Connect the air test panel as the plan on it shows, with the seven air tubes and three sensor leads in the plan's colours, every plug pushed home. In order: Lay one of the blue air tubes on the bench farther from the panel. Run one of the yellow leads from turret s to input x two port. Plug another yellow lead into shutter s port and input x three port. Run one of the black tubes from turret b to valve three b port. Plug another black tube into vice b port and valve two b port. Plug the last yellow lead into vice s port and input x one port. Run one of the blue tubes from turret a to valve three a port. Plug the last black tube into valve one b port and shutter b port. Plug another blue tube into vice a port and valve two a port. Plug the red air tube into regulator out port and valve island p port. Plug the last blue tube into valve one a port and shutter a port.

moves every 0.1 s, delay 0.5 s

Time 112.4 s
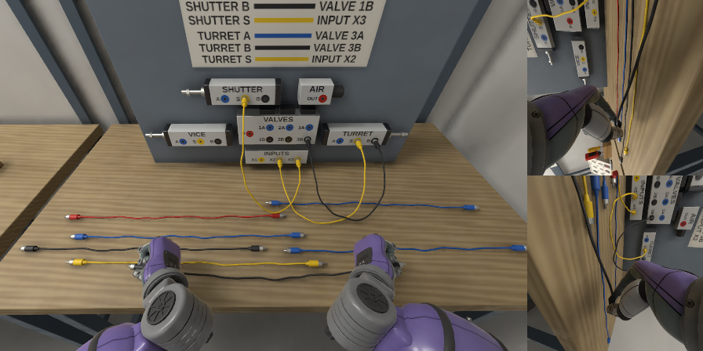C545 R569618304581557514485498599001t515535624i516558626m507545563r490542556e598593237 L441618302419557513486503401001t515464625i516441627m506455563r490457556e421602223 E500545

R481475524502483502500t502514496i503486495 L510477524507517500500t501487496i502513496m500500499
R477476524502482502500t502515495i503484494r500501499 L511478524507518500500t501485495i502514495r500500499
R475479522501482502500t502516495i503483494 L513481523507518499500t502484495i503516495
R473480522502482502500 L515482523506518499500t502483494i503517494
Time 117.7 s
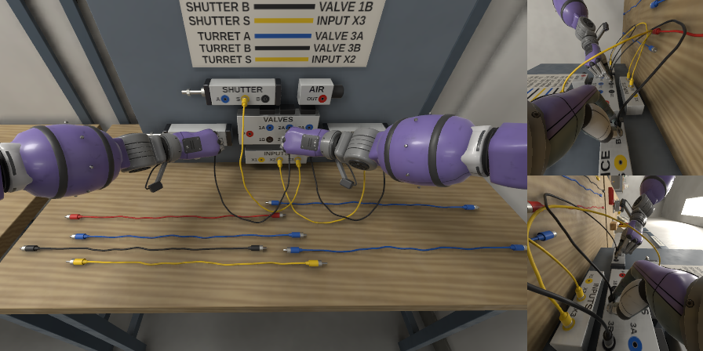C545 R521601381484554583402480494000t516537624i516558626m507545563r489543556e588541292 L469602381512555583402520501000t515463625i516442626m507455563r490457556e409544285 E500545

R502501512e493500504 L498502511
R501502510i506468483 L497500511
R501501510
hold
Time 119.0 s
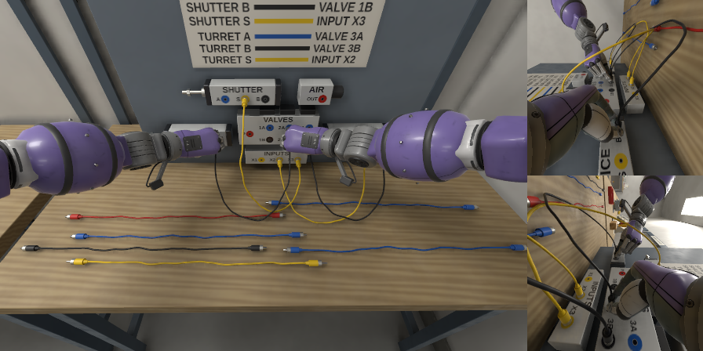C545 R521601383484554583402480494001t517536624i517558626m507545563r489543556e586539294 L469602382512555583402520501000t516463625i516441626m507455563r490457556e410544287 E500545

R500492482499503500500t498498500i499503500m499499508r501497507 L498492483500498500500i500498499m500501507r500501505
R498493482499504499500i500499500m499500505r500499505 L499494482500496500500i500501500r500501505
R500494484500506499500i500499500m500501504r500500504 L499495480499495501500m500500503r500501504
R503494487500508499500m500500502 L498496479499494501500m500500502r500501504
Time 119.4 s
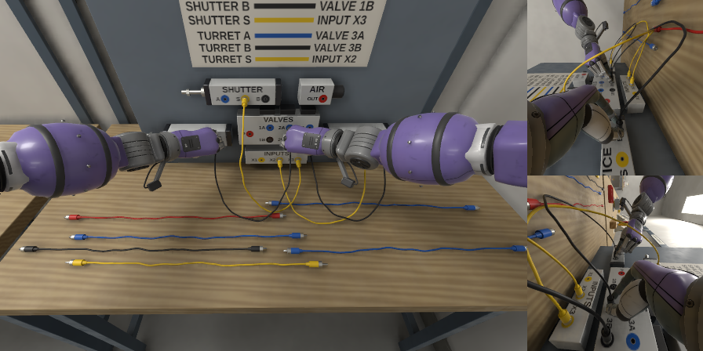C545 R522600380485554583402480496005t517533624i516561626m507545563r489543556e590540290 L468601380511555583402520500004t516466625i515437626m507455563r490457556e407544283 E500545

R502493488500508500500m500500502 L498495480500494500500m500500502
R499495483499510500500m500500502 L497497472499491501500m500500502
R497495475499515499500m500500502 L496495460499486502500m500500502
R497494471499518498500i500499500 L494493452499483502500m500499502
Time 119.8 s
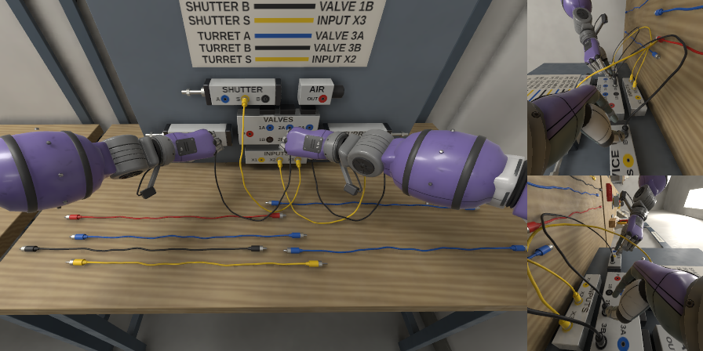C545 R521597372490555583402481501009t515530624i515565626m506544570r490540563e599554281 L467597372507555583402520495009t516471625i515435625m507457570r490458562e400546277 E500545

R498493470499519498500 L493492452499481501500
R498496470499520498500 L489495455499481501500
R499501470499520498500 L483500461498481502500
R500505471498519498500 L474505471498481502500
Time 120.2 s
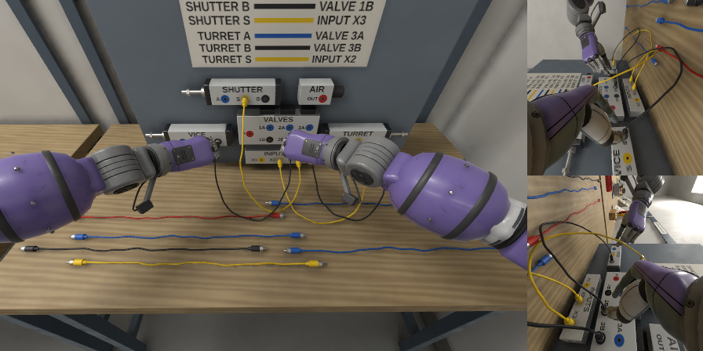C545 R523595367499556583402482511009t515530624i515565626m506544572r490540566e599569273 L466596364500556583403519487009t516471625i515436626m507457572r490459566e395556266 E500545

R500507471498519498500 L465510480498481502500e492497484
R500509471498519498500 L458514487498481502500e491493484
R500510472498519498500 L455515491499482502500e491492485
R501511471498519498500 L453516490498481502500
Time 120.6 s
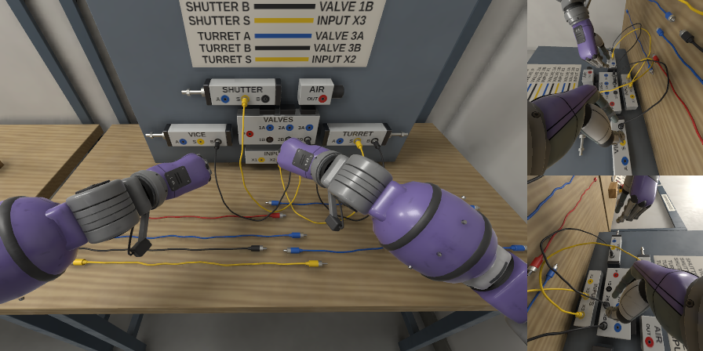C545 R523592353524558578409485539009t515530624i515564626m506544574r490540566e593583265 L462593342475558578410515460009t516471625i515436626m507457574r490459566e391565253 E500545

R501511471498518497500 L454514489498481502500
R500511471498518497500 L454512487498481502500
R500511472498519498500 L455511484498482502500
R500511472498519498500e468514485 L456508480498481502500
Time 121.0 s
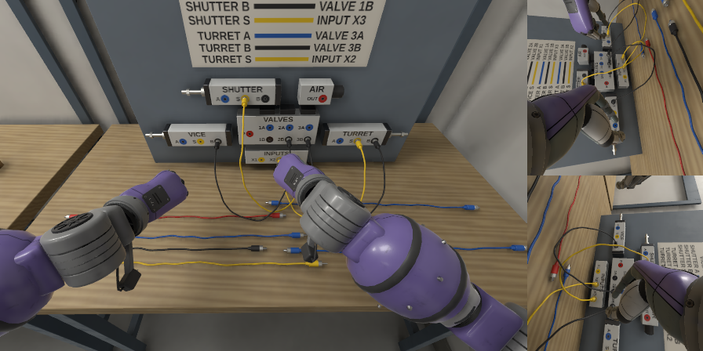C545 R525595341545559567423488563009t515530624i515564626m506544574r490540566e584592261 L447597332454559567423512437009t516471625i515436626m507457574r490459566e387564245 E500545

R500511473498518497500e465516477 L458506476498481502500
R501513473498518497500e466514476 L460507475498481502500
R501516476498518497500 L465509477498482502500
R501521483498517498500 L473515482498484502500
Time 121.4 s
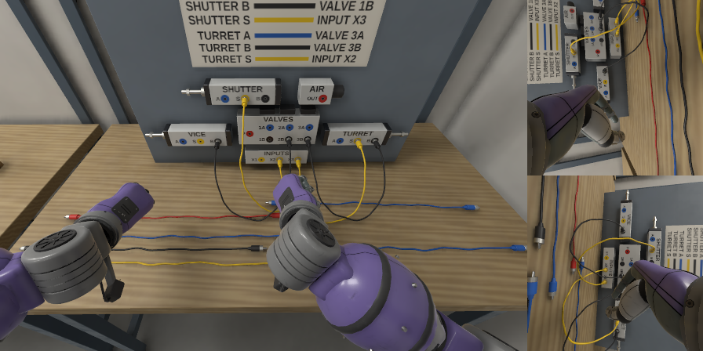C545 R527599328563559551443491581009t515530624i515564626m506544574r490540566e573599256 L427603326437559550443509418009t516471625i515436626m507457574r490459566e384560239 E500545

R500526489498515498500 L482523488498485502500
R500529494498513498500e479505484 L490528494498486502500
R500529498499511499500e480504485 L496528498499489502500
R499527500499509499500 L499526500499492501500
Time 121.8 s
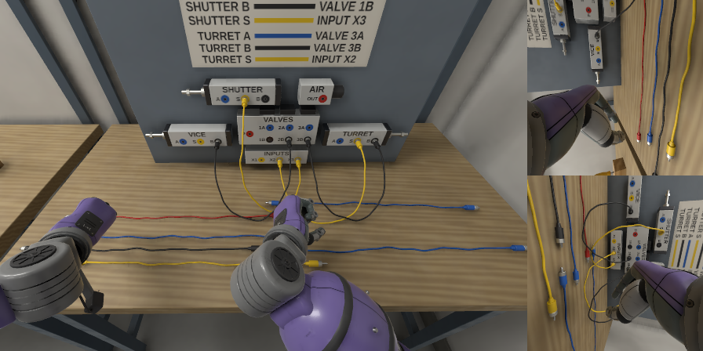C545 R529604316576558529467495594009t515530624i515564626m506544574r490540566e561606247 L408606316424558530467505406009t516471625i515436626m507457574r490459566e381554234 E500545

R499521501499506499500 L500521501499494501500
R500514501499504500500 L501514501499496500500
L501506500500498500500
hold
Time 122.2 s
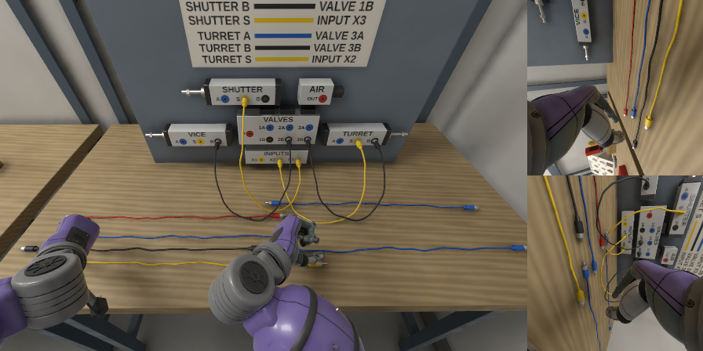C545 R530614309582557510490498599009t515530624i515564626m506544574r490540566e552608242 L399614310418557511489502401009t516471625i515436626m507457574r490459566e383560234 E500545

hold
R500501500
R500505500 L499504501
R500510500 L499509501
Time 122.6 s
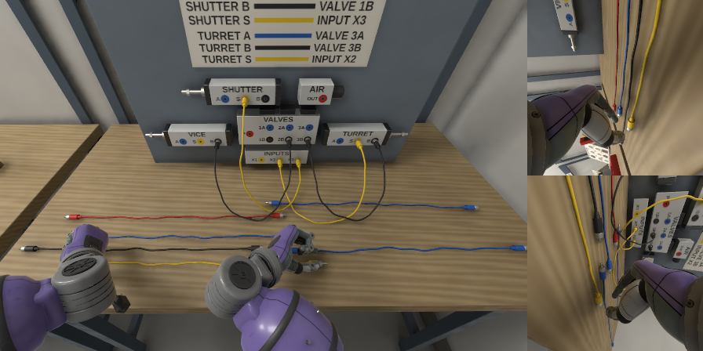C545 R530623309583555501500499600009t515530624i515564626m506544574r490540566e548608240 L399623309417556502498501400009t516471625i515436626m507457574r490459566e387569236 E500545

R500512500 L500513501e503504503
R500513500 L500513501
R500511500 L500510501
R500508500 L500508500
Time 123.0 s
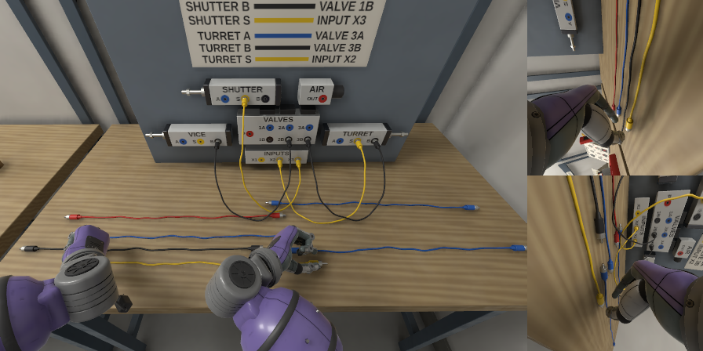C545 R530624309583556500500499600009t515530624i515564626m506544574r490540566e547608240 L399624309417556502499501400009t516471625i515436626m507457574r490459566e387569236 E500545

R500504500
hold
Lt501500500
hold
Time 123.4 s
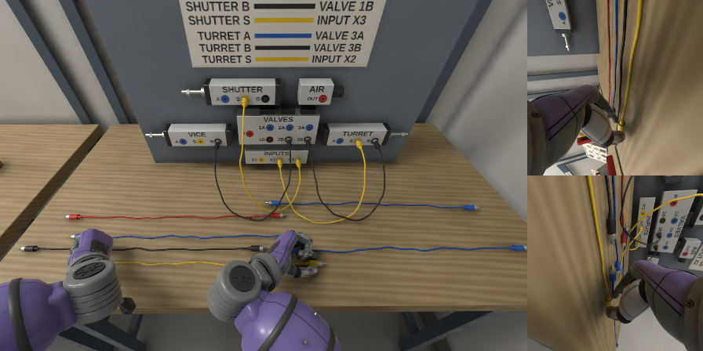C545 R530629309583556500500499600009t515530624i515564626m506544574r490540566e548608239 L399629310417556502499501400009t516471625i515436626m507457574r490459566e388571237 E500545

Rt501502500i500497500 Lt501496500i500504500
Rt501504500i501495500 Lt501494500i501506500
Ri501494500 Li501507500
R500501500t501504500i501493499 Lt501494499i501508499
R500501500500500500500t500504500i501492499 Lt500494500i501509499
Rt500504500i501492499 Lt501497499i501506498
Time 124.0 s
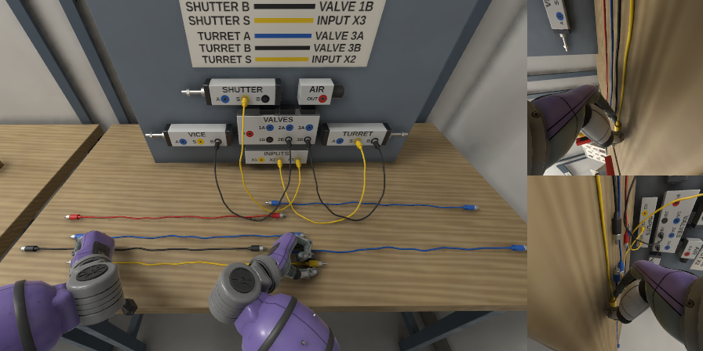C545 R530630309583556500500499600009t514530624i515564626m506544574r490540566e547608238 L399630310417556502499501400009t514470625i515436626m507457574r490459566e389572237 E500545

Rt501502500i501496499 Lt501491497i502511496m500500498r500500498
Rt501507498i501491497m500500499r500500499 Lt502486494i503516493m500500497r500500497
Rt502513495i503485494m500500497r500500497 Lt502484494i503517493m500500497
Rt502515495i503484494 Li503517494m500500497r500500497
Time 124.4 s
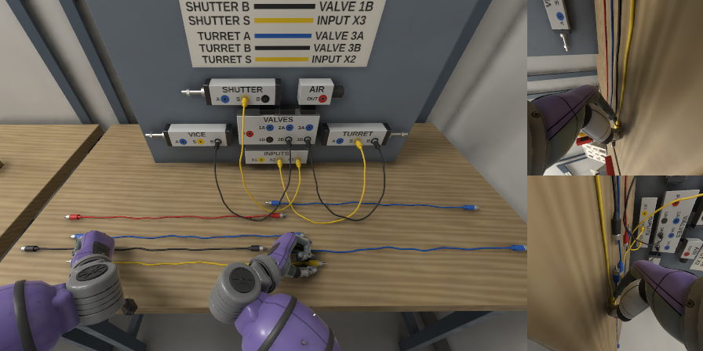C545 R530630309583556500500499600004t515533624i515561626m506544574r490540566e547608238 L399630310417556502499501400002t515466625i515440627m507457574r490459566e389572237 E500545

Rt502515495i503483494m500500497r500500497 Lm500500497r500500497
Rm500500497r500500497 Lm500500497
Rm500500497 Lm500500497r500500497
Rm500500497r500501497
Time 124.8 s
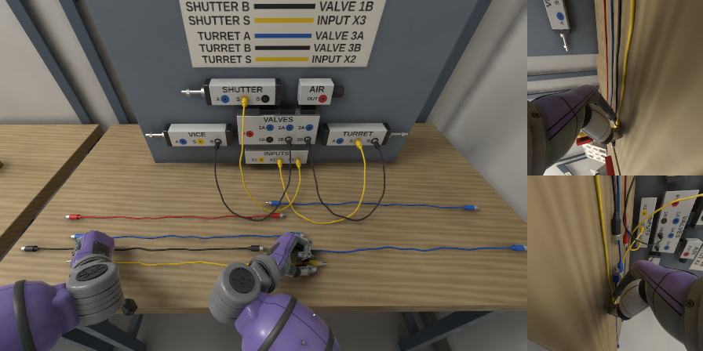C545 R530630309583556501500499600001t515535624i516559626m506544573r490540565e548608238 L399630310417556502499501400000t515464624i516442626m507456572r490459564e389572237 E500545

Lm500500497r500499497
R500500499m500500497r500501497 L500500500
R499494499500498500500 L500494499500501500500m500500497r500499498
R499486499500496501500t501512496i502485495m500500497r500501498 L501485499500503500500
